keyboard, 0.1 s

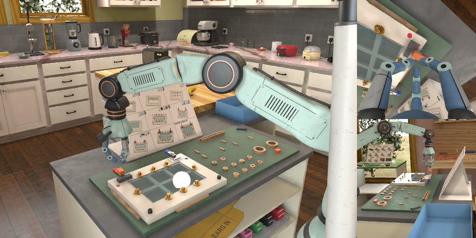R -197 477 887, -1 100 1, -65 -1 76, 13, tips 0 -14 146, 13 8 146, -12 7 146. Base. Camera 586, 0 35 94, 100 0 0

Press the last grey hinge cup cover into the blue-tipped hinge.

-
